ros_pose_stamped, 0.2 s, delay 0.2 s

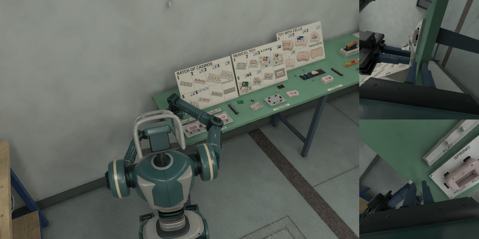R 553 -138 858, -2 0 -100, -30 -95 0, 16. L 548 -92 824, 15 -98 -14, -4 13 -99, 14. Base. Camera -866 30 2242, 72 -10 -68, -19 -98 -6
right_pose: {position: {x: 0.5530, y: -0.1383, z: 0.8579}, orientation: {x: -0.989, y: 0.150, z: 0.009, w: 0.001}}
right_gripper: {position: 0.0160}
left_pose: {position: {x: 0.5478, y: -0.0921, z: 0.8243}, orientation: {x: -0.064, y: 0.752, z: -0.655, w: 0.042}}
left_gripper: {position: 0.0142}
base: {forward: 0.0000, left: 0.0000, turn_left: 0.000}

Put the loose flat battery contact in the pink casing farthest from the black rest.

right_pose: {position: {x: 0.5530, y: -0.1382, z: 0.8578}, orientation: {x: -0.989, y: 0.150, z: 0.009, w: 0.001}}
left_pose: {position: {x: 0.5502, y: -0.0995, z: 0.8238}, orientation: {x: -0.064, y: 0.752, z: -0.655, w: 0.043}}
